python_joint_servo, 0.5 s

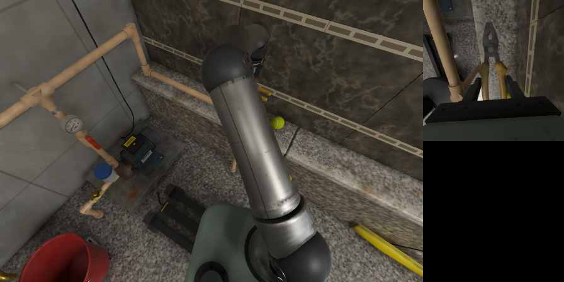R joints -46 56 -51 79 -135 -67 96, 627 180 626, -1 0 -100, 96 -29 -1, 55. Torso joints 224. Base. Head 15 60. Camera -3 167 1218, 48 13 -87, 26 -97 0
arm.servo_j([-0.804, 0.973, -0.896, 1.376, -2.360, -1.171, 1.680])
arm.gripper.move(0.055)
torso.move(0.224)
base.move(0.000, 0.000, 0.000)
head.move(0.261, 1.047)

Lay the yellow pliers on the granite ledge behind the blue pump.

arm.servo_j([-0.736, 1.172, -0.785, 1.319, -2.256, -1.010, 1.655])
arm.gripper.move(0.045)
